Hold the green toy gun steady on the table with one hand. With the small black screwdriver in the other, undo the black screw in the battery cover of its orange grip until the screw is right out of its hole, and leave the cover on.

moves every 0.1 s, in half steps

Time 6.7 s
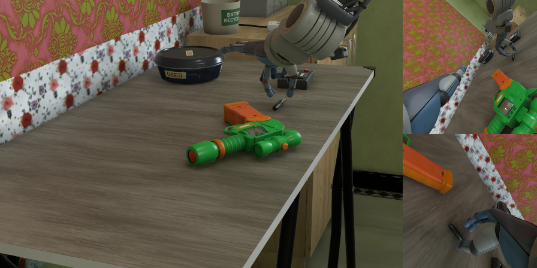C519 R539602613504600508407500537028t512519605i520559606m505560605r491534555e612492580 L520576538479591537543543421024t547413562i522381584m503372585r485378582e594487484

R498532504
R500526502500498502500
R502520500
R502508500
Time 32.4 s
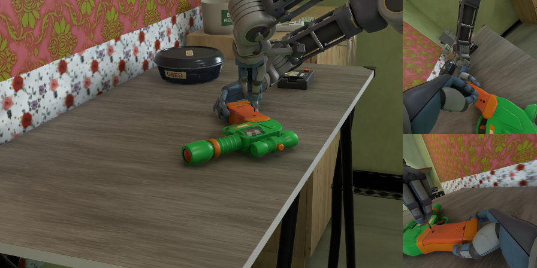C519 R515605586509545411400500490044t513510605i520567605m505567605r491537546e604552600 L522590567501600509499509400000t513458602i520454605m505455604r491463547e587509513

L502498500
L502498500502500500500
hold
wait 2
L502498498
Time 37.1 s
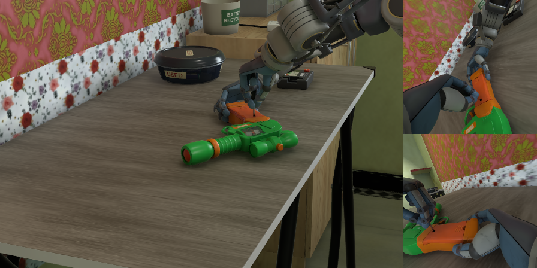C519 R515605586509545411400500491044t513510604i520567605m505567605r491537546e606555602 L523594568492599509567512427000t513457601i520455605m504456604r491463547e604505517

L508540495494464496500
Rt500518497
Rm500492498
hold
hold
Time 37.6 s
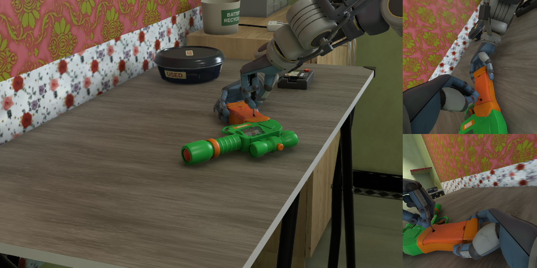C519 R515605586509545411400500491044t513510604i520567605m505568605r491537546e606555602 L523594568491599507574512434000t513457601i520455605m504456604r491463547e607504520

Le480516495
Le475514484
Le473514482
Le473516482
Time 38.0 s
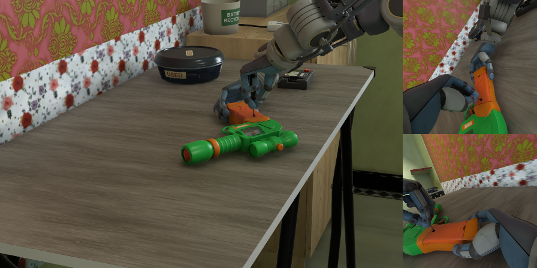C519 R515605586509545411400500491044t513510604i520567605m505568605r491537546e606555602 L523594568491599507574512434000t513457601i520455605m504456604r491463547e605504517

L506542494496486494500
L506542494496468494500
L508542495496456494500
Rt501519497m500491499 L508542495496452494500
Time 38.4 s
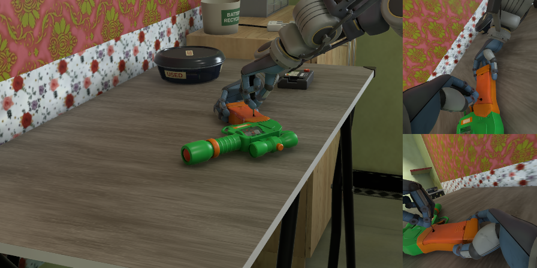C519 R515605586509545411400501491044t513510604i520567605m505568605r491537546e606555602 L523594568490599506586511450000t513457601i520455605m504456603r491463547e611504525

L508544495496450496500
L506542496496450496500
L506542498496452494500
L506542498496450494500
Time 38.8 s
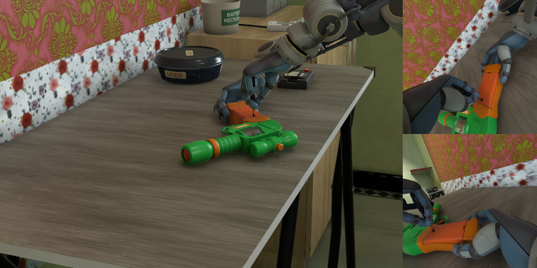C519 R515605586509545411400501491044t513510604i520567605m505568605r491537546e606555602 L523594568489599503598511484000t513457602i520455605m504457603r491463547e626517548

L506540498496450496500
L506540498496450496500
R502496498 L506540496496462496500
Rt501518497m500491498
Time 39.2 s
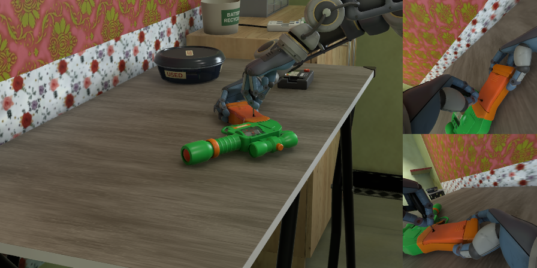C519 R515605586509545411400501491044t513510604i520567605m505568605r491537546e606555602 L523594569489599499598511516000t513458602i520455604m504457603r491463547e634535560

hold
hold
L504526496
L502514498
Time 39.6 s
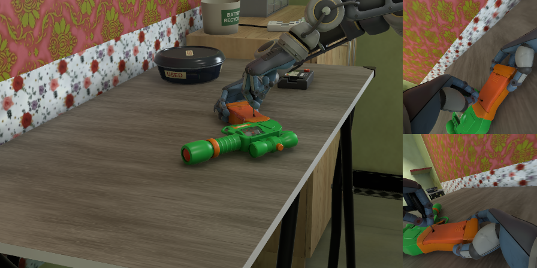C519 R515605586508545411400500491044t513510604i520567605m505568605r491537546e606555602 L523593569489599499598511518000t513458602i520455605m504457603r491463547e634536560

L500504498
R502496500 L498496498
L500490500
L500486498500504500500
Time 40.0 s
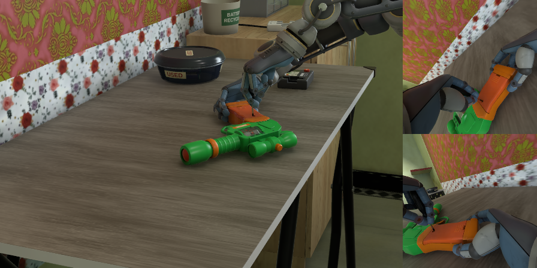C519 R515604586509545411400500491044t513510604i520567605m505567605r491537546e606554602 L523593569491600498598509518000t513457602i520455605m504457603r491463547e633536560

L502486496500528500500t501494497i499505498m501502499
L502494494500556498500
L502498494500566498500
R502500498 L502498494500564500500t501492497m500504498
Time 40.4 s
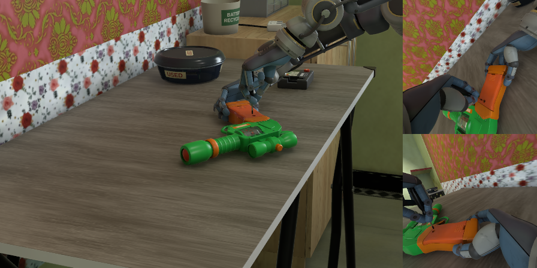C519 R515604586508545411400500491044t513510604i520567605m505567605r491537546e606554602 L523591569492600501598508484000t514458602i521454605m505456604r491463547e627518549

L502498496500564502500t501490495i497507497
L502496498500564500500t501488495i497508497m499505497
L502496498500564500500t501488494
L500496498500570500500m500506497e430492413
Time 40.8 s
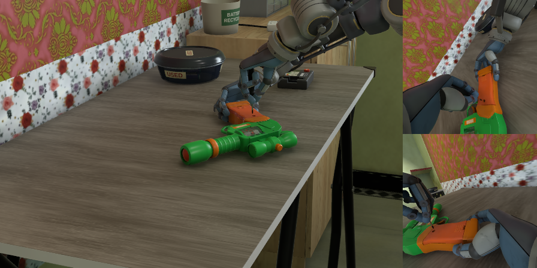C519 R515605586508545411400500491044t513510604i520567605m505567605r491537546e606554603 L523591568492600504580509441000t513457602i520454605m504456604r491463547e611504524

L500498498502576500500i498509496
R502498500 L500500498502578500500
L498502496500578500500
L498502496500578498500
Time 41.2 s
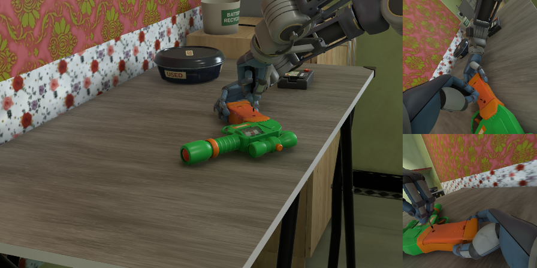C519 R515605586508545411400500491044t513510604i520567605m505567605r491537546e606554603 L522590568495600508535509407000t513457602i521454605m505456604r491463547e597509512

L498502496500576498500t501493497i498506498m500504498e445572492
L500500496500552500500t501494497
Lt501493497
Lt500493497
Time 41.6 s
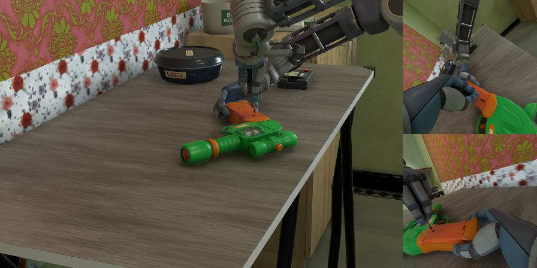C519 R515605586508545411400500491044t513510604i520567605m505567605r491537546e606554603 L522590567499600509498509400000t514457602i521453605m505456604r491463547e590519511

R502498498
L502500500
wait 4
L502498502
hold
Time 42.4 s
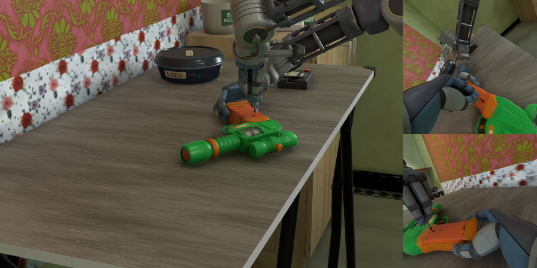C519 R515605586508545411400500491044t513510604i520567605m505567605r491537546e606554602 L522591568499600509498509400000t514457602i521453605m505456604r491463547e590519511

hold
hold
L502504498500500504500
L502510498499500508500
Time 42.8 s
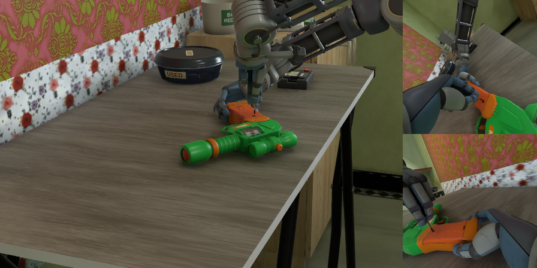C519 R515605586508545411400500491044t513510604i520567605m505567605r491537546e606554603 L522592568497600509498509400000t514457602i521453605m505456604r491463547e590518511

L502508498
L502506500
L502506500
L504508498
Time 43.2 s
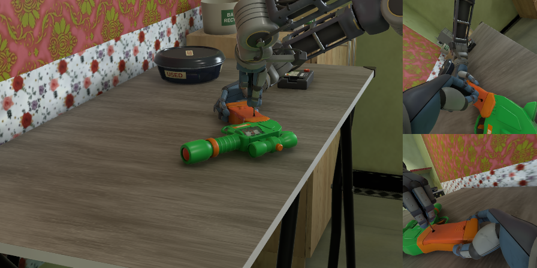C519 R515605586508545411400500491044t513510604i520567605m505567605r491537546e606554602 L522593568495600508498508400000t514457602i521453605m505456604r491463547e590518511

L504516496t501491496i498508497m499505498
L504522496t501489495i497509497m499506497
Rt500517497i499494499 L506530494t501487494i497510496
Rm501492498 L506536494
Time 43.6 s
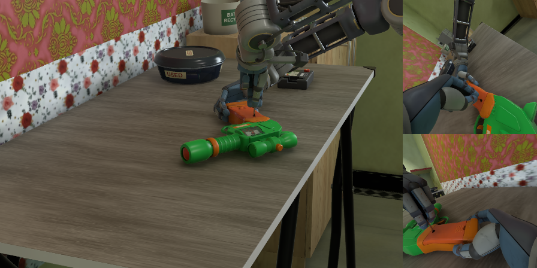C519 R515605586508545411400500491044t512510604i520567605m505567605r491537546e606554602 L522593568495599510498510400000t513457602i520454605m504457604r491463547e590518510

Rt501517497 L506538494m500506497
Rt501518497i499494500
Rt501519497i499493500m500491499 L504536494
Rt501520497
Rt501521496i499492499 L504534494
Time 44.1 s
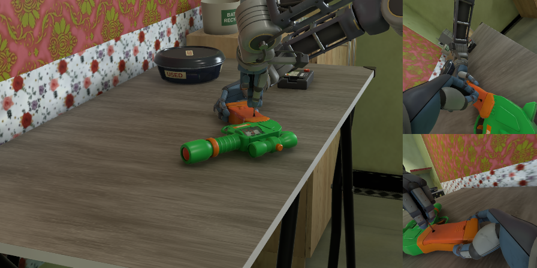C519 R515605586508545411400500491044t512510604i520567605m505567605r491537546e606555602 L522593568495599510498510401000t513457602i520454605m504457604r491463547e590518510

L502522496
L500510498
Rt501519497i499493500m500491498 L500502498
L500498498
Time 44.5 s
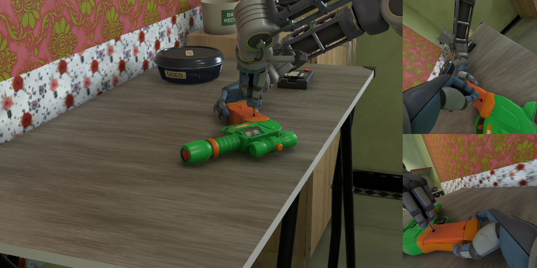C519 R515605586508545411400500491044t513510604i520567605m505567605r491537546e606555602 L522593568496599509498509400000t513457602i520454605m504457604r491463547e590518510

L500500496
L502504498
Rt501518497i499494499m500492498 L502506498t502489495i498508497m500505497
Rt501517497 Lt502487493i498509496m500506496
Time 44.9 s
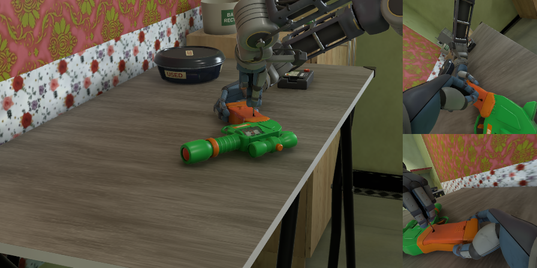C519 R515605586508545411400500491044t513510604i519567605m505567605r491537546e606554602 L522593568496600509498509400000t513457602i520454605m504457604r491463547e590518510

hold
Rt501518497i500494500 Lm501506497
Rt502521497i500493500m500491499
Rt502521496i500492499m500490498 L504500496
Ri499492499 L504496496
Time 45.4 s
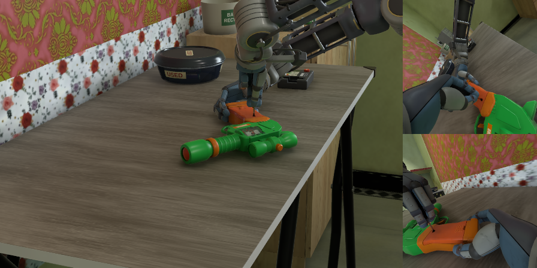C519 R515605586508545411400500491044t513510604i520567605m505567605r491537546e606554602 L521593567495600509498509400000t514456602i521455605m505456604r491463547e590518510

Rm500491498
Rt501520497i499493500 L502498498t500493497i497506498m499504498
L502502498
Rt501519497i500494500m501492499 L502504498
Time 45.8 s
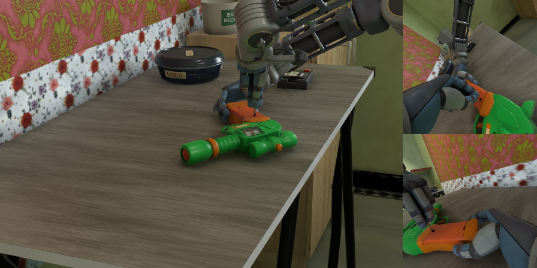C519 R515605586509545411400500491044t513510604i519567605m505567605r491537546e606554602 L522593567496600508498508400000t513457602i520454605m505457604r491463547e590518510

Rt501518497 L502504498
Lt501491496i498508497m500505498
Rt501517498m500493499 Lt502489494i498509496m500506497
Rt501516498i499495500 Lt502487493i498510496
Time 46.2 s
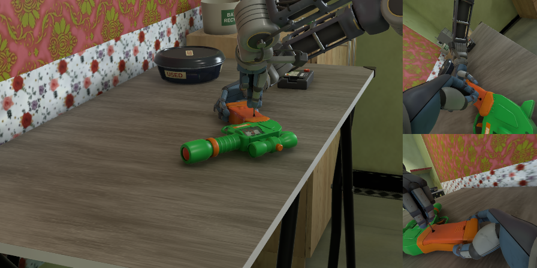C519 R515605586508545411400500491044t513510604i520567605m505567605r491537546e606554602 L522593567496600508498508400000t513457602i520454605m504457604r491463547e590518510

Lt502488494i498509496
L502504500t501490496i498507498m500505498
Rt501518497i499494499m500492498 Lt501492496m500504498e493504488
Rt502519497i499493499 Lt501493497i498506498
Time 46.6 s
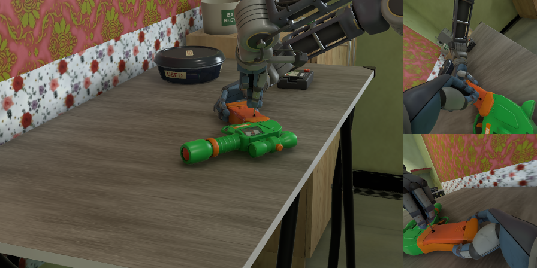C519 R515605586508545411400500491044t513510604i519567605m505567605r491537546e606554602 L522593567496600509498508400000t513457602i521455606m504457604r491463547e590518509

L502506498e491508489
Rt502520497 L502512498496500498500t501493497e492512499
Rm500491499 L502520498494500496500m501503499e492516505
Rt502521496 L504530496t501494498i498505498e492516505
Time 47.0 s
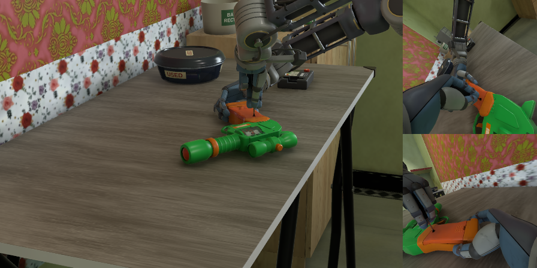C519 R515605586509545411400500491044t513510604i519567605m505567605r491537546e606554602 L522594567496600507498507400000t513457602i521455605m505457604r491463547e589519508

Rm500491498 L508536495498486498500
Rt502520496 L510538495498466498500
L512540495496454498500
Rt502519497 L512542495494448496500
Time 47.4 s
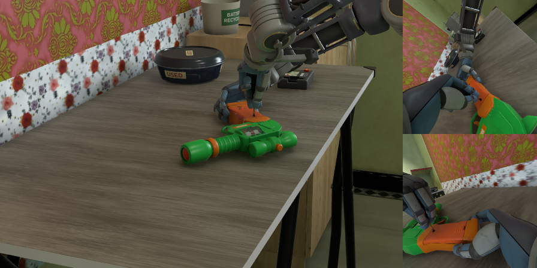C519 R515605586508545411400500491044t513510604i519567605m505567605r491537546e606555602 L522594567494600507524508403000t513457603i521455605m505456604r491463547e593513508

L510540495494446496500i498506498
Rt501518498m500492499 L510540495496448496500
Ri500494500 L510542495496448496500
Rt501517498 L510540497496446496500
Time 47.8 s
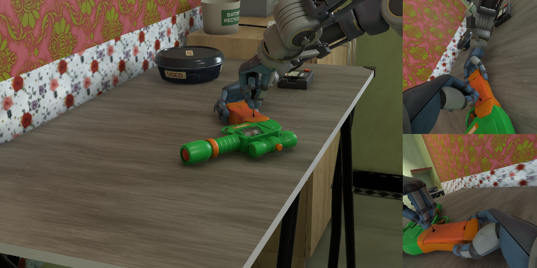C519 R515605586509545411400500491044t513510605i519567605m505568605r491537546e606555602 L523594568492600505559509420000t513457603i520455605m505456604r491463547e600506512

Rt501518497 L510542497496446496500
Rt501519496i499492499m501491498 L508542497494448494500
Rt501520496 L508542495494448494500
Ri499491499m500490498 L510544495496446494500
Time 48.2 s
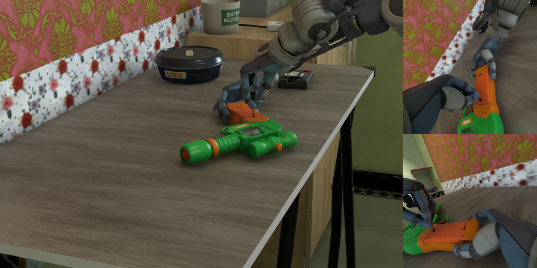C519 R515605586509545411400500490044t513511604i519567605m505568605r491537546e606555602 L523594569492600502586508449000t513457603i520455606m505456604r491463547e610505525

L510544495496446494500
L508544497496448494500
L508542497496448494500
L510542497494446494500e555614600
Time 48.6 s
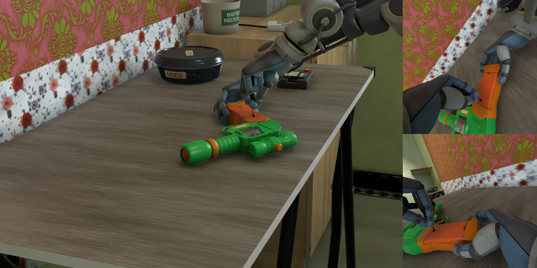C519 R515605586509545411400500490044t513511604i519567605m504567605r491537546e606555602 L523594569492600500599508486000t513458603i520455606m505456604r491463547e625517547

Rt501519497i500493500m501491498 L508542497494446494500e542622583
L508540497496446496500e524614560
L510540497496460496500e508578533
L510540495496480494500
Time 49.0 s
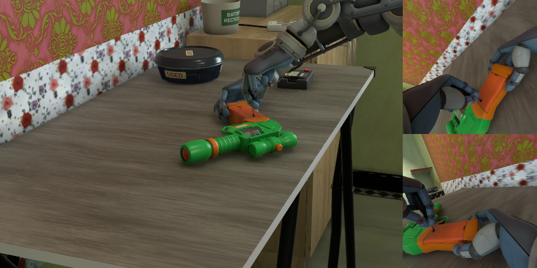C519 R515605586509545411400500491044t513511604i520567605m505567605r491537546e606555602 L523594570492600496598509517000t513458603i520455606m505456605r491463547e632535559

hold
Rt501518497
hold
Rt501517497m500492498 L506532494
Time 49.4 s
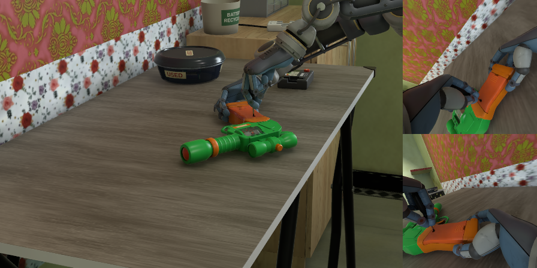C519 R515605586508545411400500491044t513510604i520567605m505567605r491537546e606555602 L523594570492600496598509518000t513457603i520455606m505456605r491463547e632536559

L503518492
L504508494
L502498494
L502492498
